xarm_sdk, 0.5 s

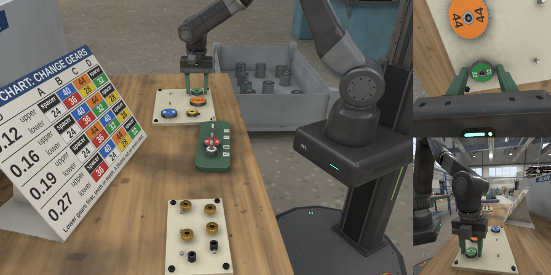R 362 -440 26, 0 0 -100, 84 -54 0, 52. Camera 924 622 529, -43 -75 -50, -87 49 0
arm.set_servo_cartesian([362.5, -439.7, 25.9, -179.9, 0.2, 57.4])
arm.set_gripper_position(400)

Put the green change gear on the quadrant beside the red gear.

arm.set_servo_cartesian([362.5, -439.6, 25.3, -179.8, 0.2, 57.4])
arm.set_gripper_position(253)
